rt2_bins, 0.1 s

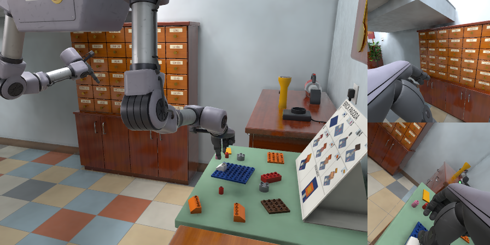R 378 -299 61, 21 -3 -98, 97 17 20, 29, tips 15 24 124, 22 68 126, 5 68 125, -11 40 66, -27 38 59. L 511 436 294, 66 -9 -75, -46 -83 -30, 96, tips 15 12 123, 26 -105 124, 5 -106 125, -16 -106 122, -40 -102 103. Base. Camera -622 -661 496, 85 44 -29, 46 -89 -1

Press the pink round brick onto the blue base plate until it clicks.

0 134 133 128 126 118 137 204 128 129 128 128 128 128 128 128 128 128 128 128 128 128 128 128 128 128 128 128 128 0 128 128 128 128 128 128 128 128 128 128 128 128 128 128 128 128 128 128
